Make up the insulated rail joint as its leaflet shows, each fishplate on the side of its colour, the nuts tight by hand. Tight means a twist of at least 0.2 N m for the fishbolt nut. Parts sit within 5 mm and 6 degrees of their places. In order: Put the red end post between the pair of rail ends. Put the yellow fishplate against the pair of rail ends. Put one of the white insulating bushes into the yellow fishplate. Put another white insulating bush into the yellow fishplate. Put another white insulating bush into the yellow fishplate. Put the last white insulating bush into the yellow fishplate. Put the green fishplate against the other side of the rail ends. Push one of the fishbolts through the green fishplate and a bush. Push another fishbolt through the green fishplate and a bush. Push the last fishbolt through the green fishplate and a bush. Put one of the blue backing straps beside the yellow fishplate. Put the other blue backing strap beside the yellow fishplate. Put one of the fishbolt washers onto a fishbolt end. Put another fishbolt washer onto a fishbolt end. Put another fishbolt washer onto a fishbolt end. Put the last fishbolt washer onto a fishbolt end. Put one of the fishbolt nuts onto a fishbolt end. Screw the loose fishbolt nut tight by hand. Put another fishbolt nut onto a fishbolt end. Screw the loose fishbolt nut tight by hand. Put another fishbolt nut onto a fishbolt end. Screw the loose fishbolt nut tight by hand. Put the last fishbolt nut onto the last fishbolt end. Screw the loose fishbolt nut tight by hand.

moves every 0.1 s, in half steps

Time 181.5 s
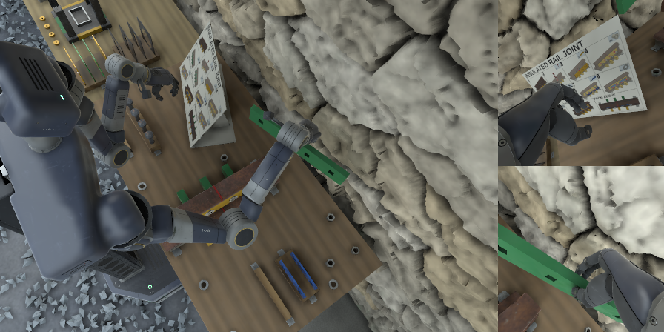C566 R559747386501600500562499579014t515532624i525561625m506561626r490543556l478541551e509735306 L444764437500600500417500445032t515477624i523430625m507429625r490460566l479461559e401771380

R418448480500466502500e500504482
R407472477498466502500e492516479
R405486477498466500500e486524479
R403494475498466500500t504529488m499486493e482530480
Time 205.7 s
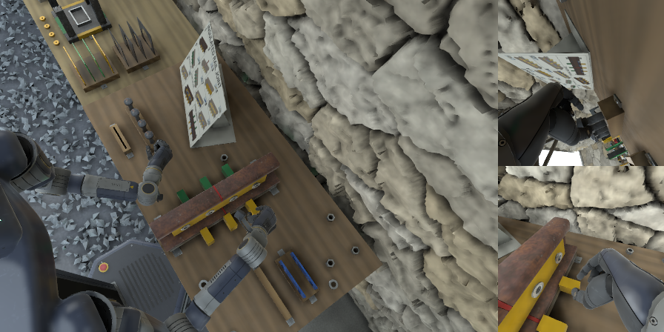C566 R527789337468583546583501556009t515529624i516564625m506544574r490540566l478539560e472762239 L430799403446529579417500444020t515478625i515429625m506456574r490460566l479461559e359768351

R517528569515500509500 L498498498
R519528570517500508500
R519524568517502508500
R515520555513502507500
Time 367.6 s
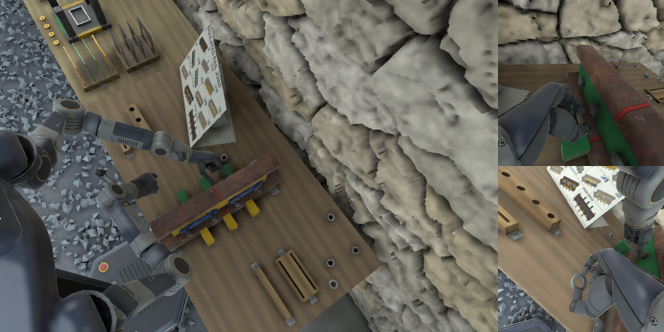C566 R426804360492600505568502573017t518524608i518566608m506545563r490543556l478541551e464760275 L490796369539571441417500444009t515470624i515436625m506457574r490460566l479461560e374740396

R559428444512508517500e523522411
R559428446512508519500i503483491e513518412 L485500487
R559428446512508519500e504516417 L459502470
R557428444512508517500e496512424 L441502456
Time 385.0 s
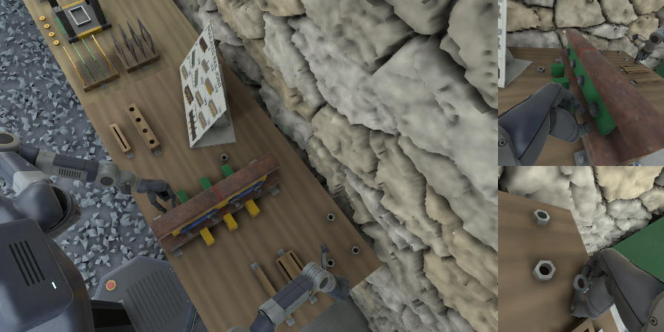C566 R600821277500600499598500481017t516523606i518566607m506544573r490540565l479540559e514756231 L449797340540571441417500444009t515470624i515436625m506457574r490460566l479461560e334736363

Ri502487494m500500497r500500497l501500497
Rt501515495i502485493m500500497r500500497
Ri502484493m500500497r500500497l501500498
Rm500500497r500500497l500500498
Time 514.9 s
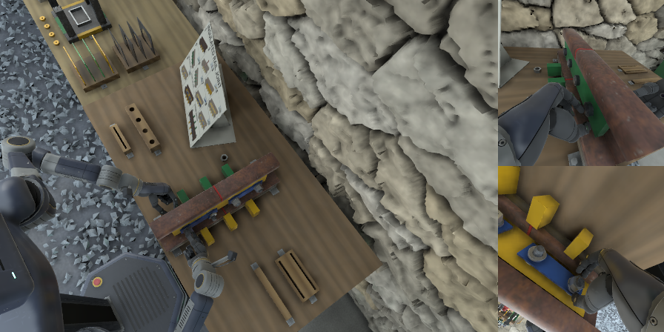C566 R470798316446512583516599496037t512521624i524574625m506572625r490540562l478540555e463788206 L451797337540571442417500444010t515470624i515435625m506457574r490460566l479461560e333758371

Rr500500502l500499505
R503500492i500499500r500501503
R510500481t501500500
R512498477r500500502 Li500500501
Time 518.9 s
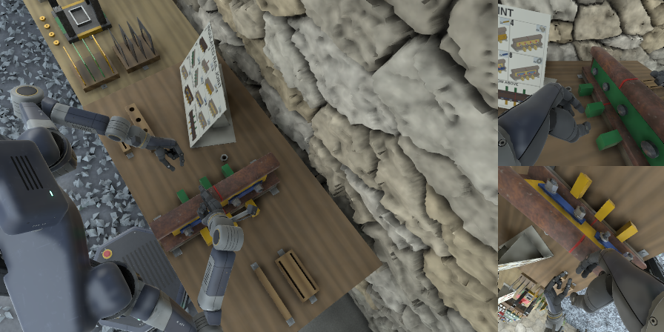C566 R483761343446513583516599496036t515521624i523572625m506572625r490540566l478539559e489771238 L455786377539571441417500444010t515470624i515435626m506457574r490460566l479461560e336745410

hold
hold
hold
hold
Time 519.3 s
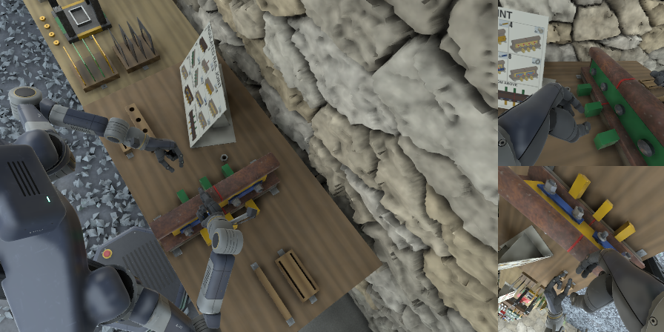C566 R483760341446512583517599497036t515521624i523572625m506572625r490540566l478539559e489771238 L455785375540571442417501444010t515470624i515435626m506457574r490460566l479461560e336745410

hold
hold
hold
hold
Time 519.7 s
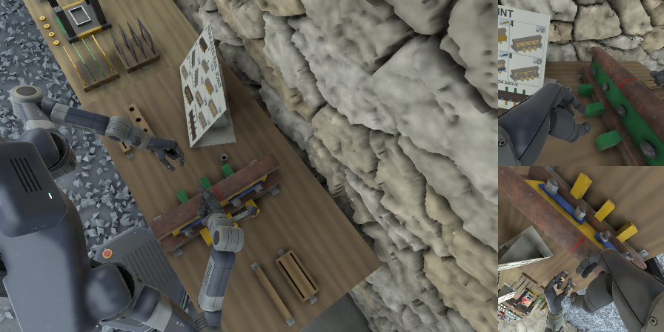C566 R483761342446512583516599496036t515521624i523572625m506572625r490540566l478539559e489771239 L455786376540571441417500444010t515470624i515435626m506457574r490460566l479461560e337745410

hold
R503500510499492492500m500501500 L519514472
R506500523498484482500 L539528444
R510500535497476472500 L545532431
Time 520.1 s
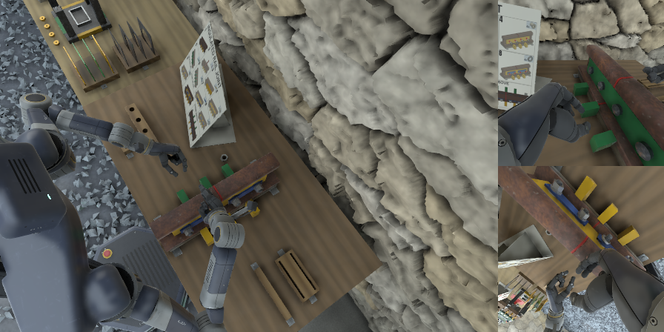C566 R484761344442517580523597497036t515521624i523572625m506573625r490540566l478539559e493768241 L459789370540571441417500444010t515470624i515435626m506457574r490460566l479461560e342756409

R512500543497470466500 L545532431
R513500549496468462500 L544532433
R511500549496468462500 L540528438
R511500549498468462500 L522516462
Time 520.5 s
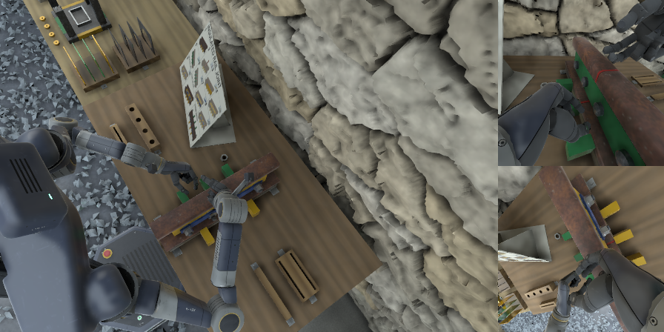C566 R487762354432536563549587502036t515521624i523572625m506573625r490540566l478539559e503758253 L469796356539571441417500444010t515470624i515435626m506457574r490460566l479461560e355777400

R511502549498466462500 L505504487
R509506549496466462500e523448554 L498500498
R507512550496468462500
R509518549496468462500
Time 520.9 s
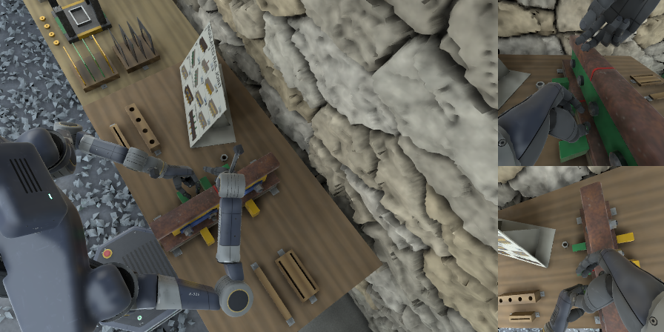C566 R489764364431555546567573514036t515521624i523572625m506573625r490540566l478539559e508747266 L470797354540571441417500444010t515470624i515435626m506457574r490460566l479461560e356778399

R509522549496468462500
R509530549496468462500
R507538548498468460500
R505548548498468462500
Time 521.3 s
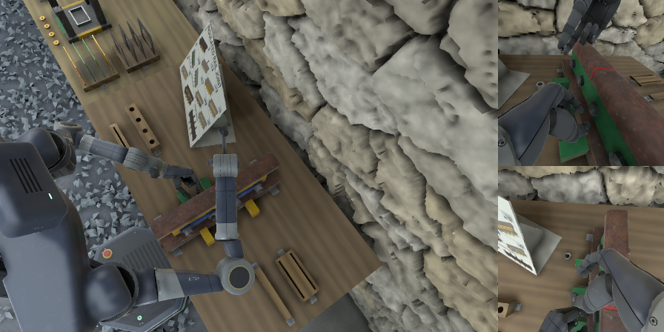C566 R492771374440575527580552531036t515521624i523572625m506573625r490540566l478539559e508741278 L470797354540571441417500444010t515470624i515435626m506457574r490460566l479461560e356778399

R505556548498468462500e491490547
R505564548496468462500
R507570548496468462500
R505572548498466462500
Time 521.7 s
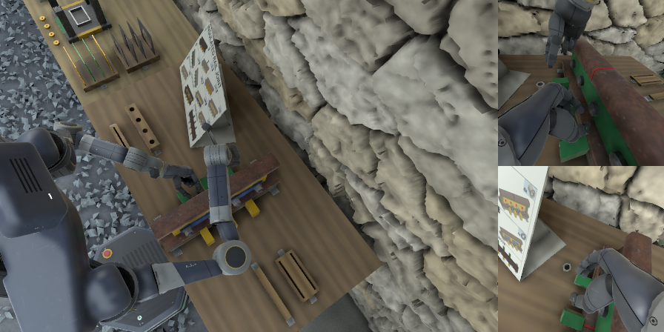C566 R494787386463592510580527553036t515521624i523572625m506573625r490540566l478539559e505741289 L470797354540571441417500444010t515470624i515435626m506457574r490460566l479461560e356778399

R505572546498466462500
R504572544498468462500e476508547
R504570544498470462500e474508545
R502556536499474468500e476510539
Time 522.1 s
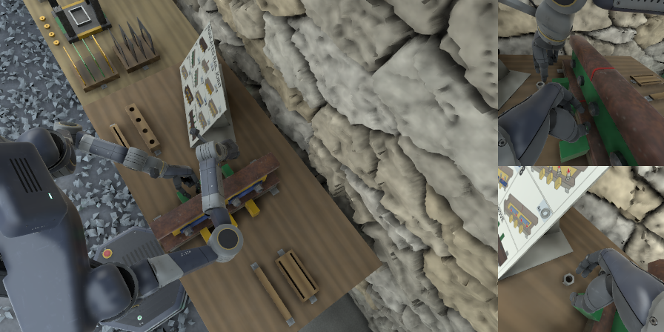C566 R497803396490599501569507572036t515521624i523572625m506573625r490540566l478539559e500743299 L470797354540571441417500444010t515470624i515435626m506457574r490460566l479461560e356778399

R500540524498482478500
R501522510499492490500
R500506500502498498500
hold
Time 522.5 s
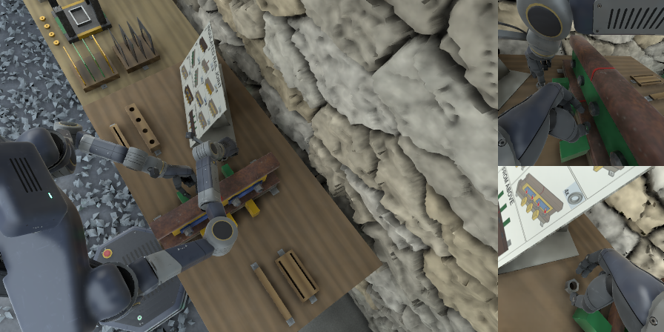C566 R497809400500600499563501578036t515521624i523572625m506573625r490540566l478539559e497744303 L470797354540571441417500444010t515470624i515435626m506457574r490460566l479461560e356778399

hold
hold
R498500498500500500500
hold
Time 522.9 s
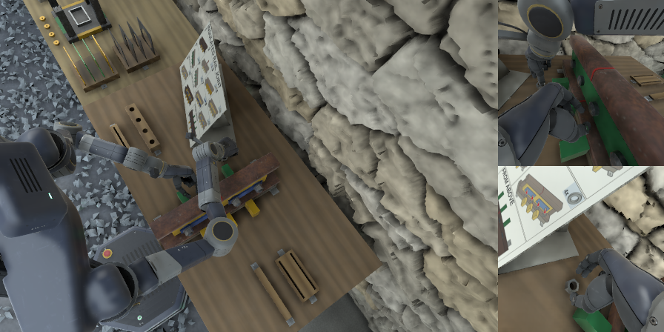C566 R497809400500600499563501578036t515521624i523572625m506573625r490540566l478539559e497744302 L470797354540571441417500444010t515470624i515435626m506457574r490460566l479461560e356778399

L500500498
hold
hold
R500516496500502500500 L500498498
R500532496502504500500
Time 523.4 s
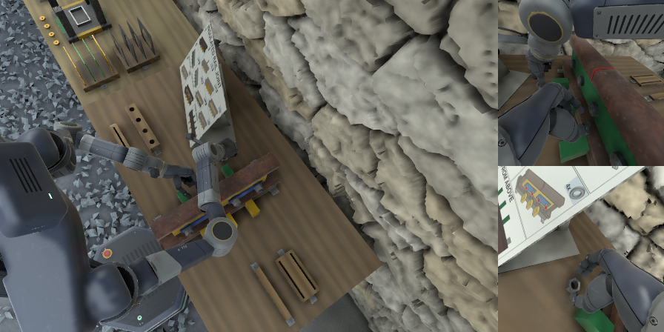C566 R497811400499600499564501577036t515521624i523572625m506573625r490540566l478539559e497745303 L470797354540571441417500444010t515470624i515435626m506457574r490460566l479461560e356778399

R500532496
R500522496
R500510498
hold
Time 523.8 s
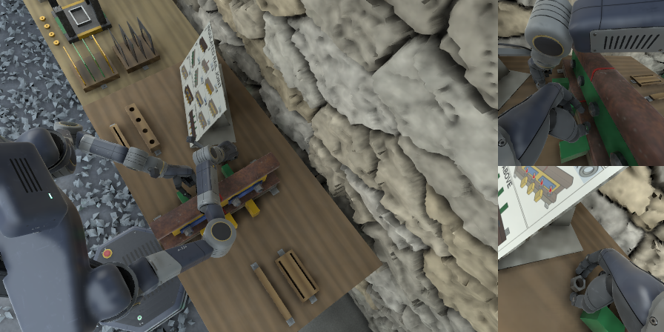C566 R498816400500600500564500577036t515521624i523572625m506573625r490540566l478539559e496748303 L470797354540571441417500444010t515470624i515435626m506457574r490460566l479461560e357778399

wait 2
Rt500504500i500496500m500495500
hold
Rt500504500i500496500m500495500
Rt500503500i500496500m500495500
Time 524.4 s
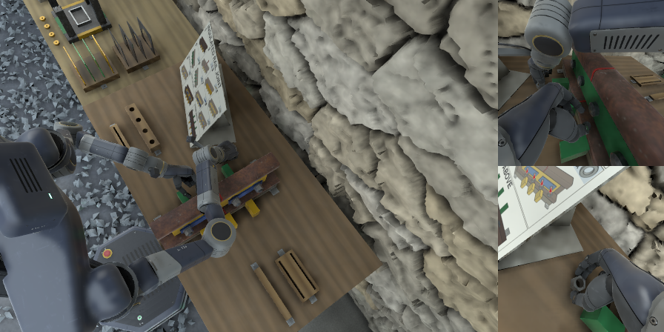C566 R498816400500600500564500577028t515525624i523568625m506568625r490540566l478539559e496748303 L470797354540571441417500444010t515470624i515435626m506457574r490460566l479461560e357778399

Rt500503500i500496500m500495500
Rt500503500i500496500m500495500
Rt500499500i500495500m500499500
R500500496t500503500i500499500m500498499
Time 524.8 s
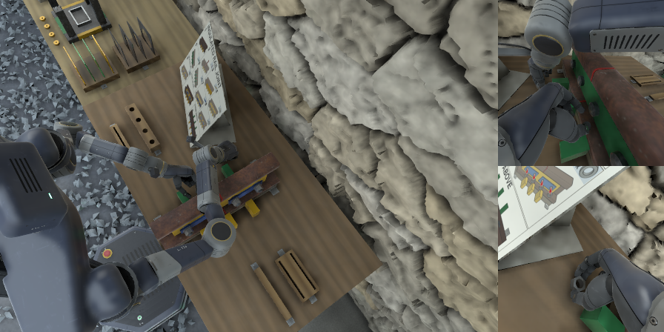C566 R498815400500600500564500577024t515525624i524564625m506564626r490540566l478539559e496748303 L470797354540571441417500444010t515470624i515435626m506457574r490460566l479461560e357778399

Rt501512497i499496498m500494497r500501498l501500499
Rt502520494i499494497m499491496r500500497l501500497
Rt501515496i499495498m499493497r500500497
Rt501514496i499494499m500492497r500500497l501500497
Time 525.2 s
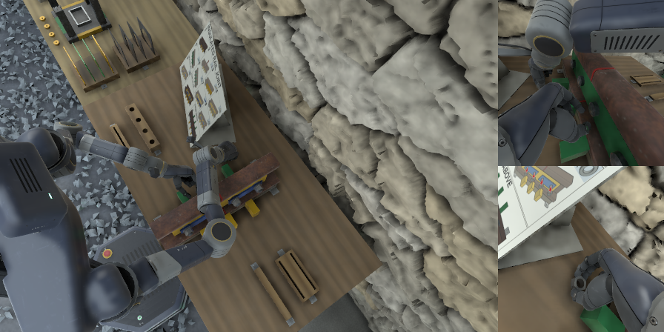C566 R498816400500600500564500577020t515528624i524563624m506564625r490540563l479540557e496748302 L470797354540571441417500444010t515470624i515435626m506457574r490460566l479461560e357778399

Rt501514496r500500497
Rt501515496m500491497r500500497l500500498
Rr500500497l500500498
R498498498t501516496i499494498l500500498e501486508
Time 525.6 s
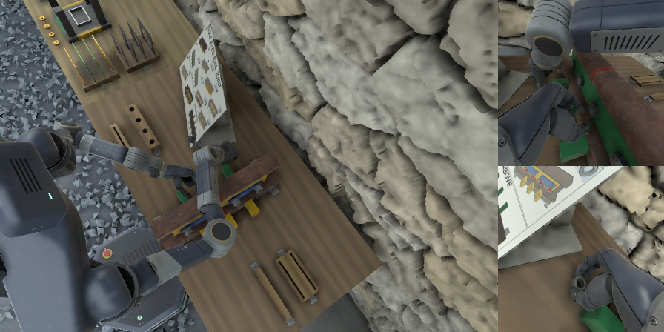C566 R498816400500600500564500577020t515528624i523563625m506564625r490540560l479540555e496748302 L470797354540571441417500444010t515470624i515435626m506457574r490460566l479461560e357778399

Rr500501497l500501498e503468514
Rt501517495i499493498m500490496l500501498e504460516
Re502460516
Rr499501499l500501499e500462516
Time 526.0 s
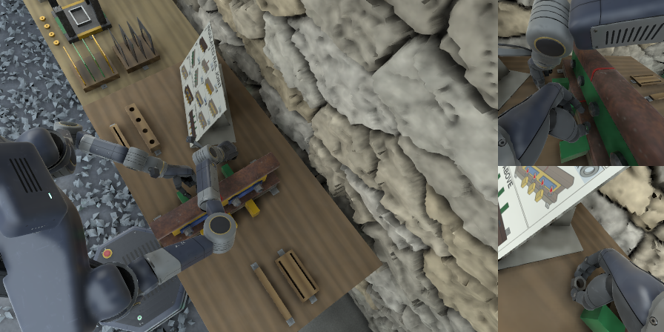C566 R497816400500600500564500577020t515528624i524563625m506564625r490541557l479541552e497740305 L470797354540571441417500444010t515470624i515435626m506457574r490460566l479461560e357778399

hold
hold
R500498498500500500500t500518495r500502499
Rt500519494i499492498m499489496
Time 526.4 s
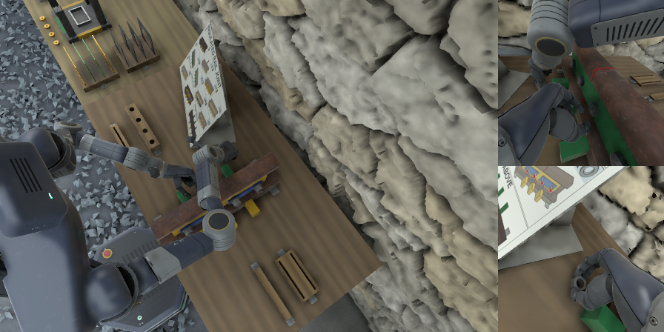C566 R498816400500600500564500577020t515528624i524563625m506564625r490542556l478541551e497737306 L470797354540571441417500444010t515470624i515435626m506457574r490460566l479461560e357778399

hold
hold
R500488496t501519494m500488495
R500472496
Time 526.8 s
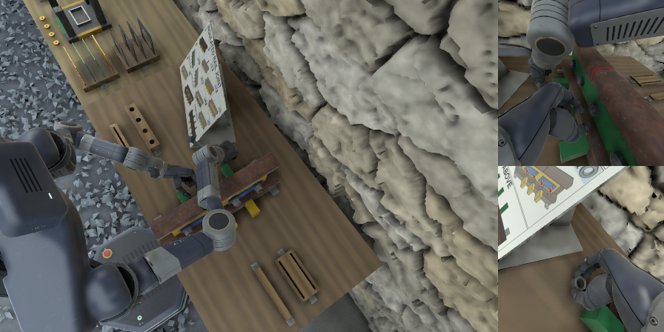C566 R498815400500600500564500577019t514528624i524562625m505564626r490543556l478541551e497737306 L470797354540571441417500444010t515470624i515435626m506457574r490460566l479461560e357778399

R500444498500502502500e508466497
R502420496501504506500e513456489
R501404494501508510500e515456484
R501396492503510514500e514454482 Le505496506
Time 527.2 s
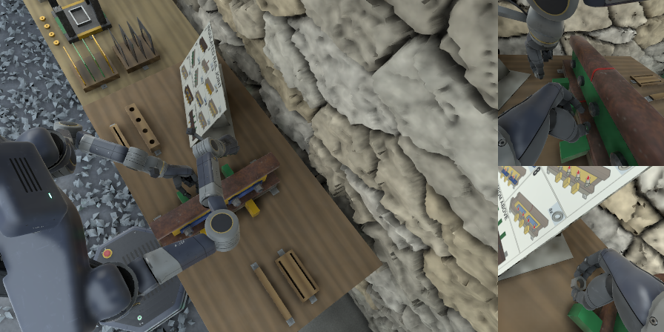C566 R498799399496600501567502575019t514528624i524562625m506564626r490543556l478541551e499728303 L470797354540571441417500444010t515470624i515435626m506457574r490460566l479461560e357778399

R501392492503510514500e512454481
R501392494502510516500e507452485
R501394494502510516500
R501392494503510514500
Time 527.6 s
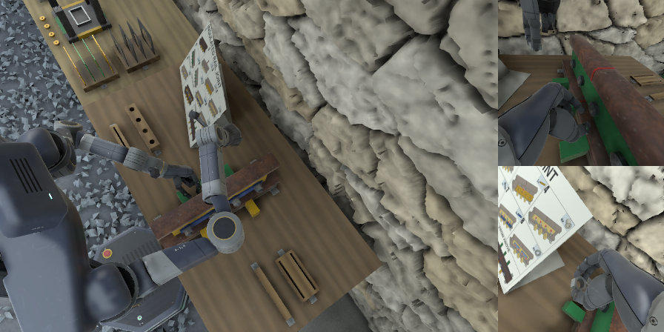C566 R498775398484599504572509569019t514528624i524562625m506564626r490543556l478541551e501718300 L470797354540571441417500444010t515470624i515435626m506457574r490460566l479461560e357778400

R501392492503512514500
R501392490502512516500e495456494
R502396482502512520500e498456484
R503400468504516524500e505466473
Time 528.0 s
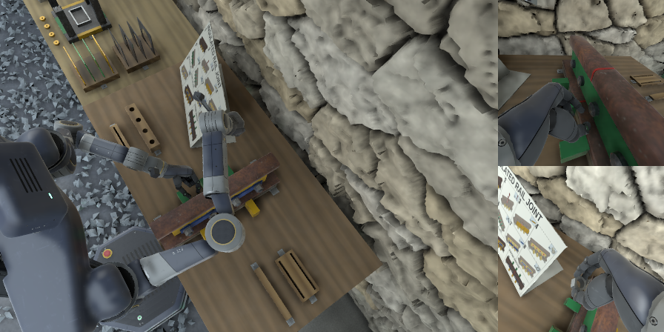C566 R498752396473596508576516563019t514529624i524562625m506564626r490543556l478541551e501709297 L470797354540571441417500444010t515470624i515435626m506457574r490460566l479461560e357778400

R502420441507524531500e519480450
R502446417508528539500e530496421
R502472401508530543500e535514404
R502490395508530543500e532528394
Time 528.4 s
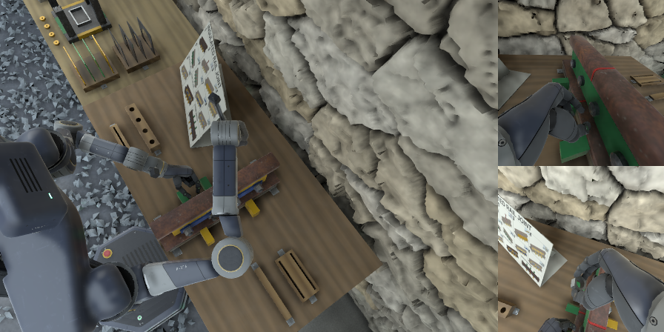C566 R497739381451584521580535548019t514529624i524562625m506564626r490543556l478541551e507707280 L470797354540571441417500444010t515470624i515435626m506457574r490460566l479461560e357778400

R501500391508532543500
R499504392507532546500
R497506392507530546500
R497508392508530543500e490558382
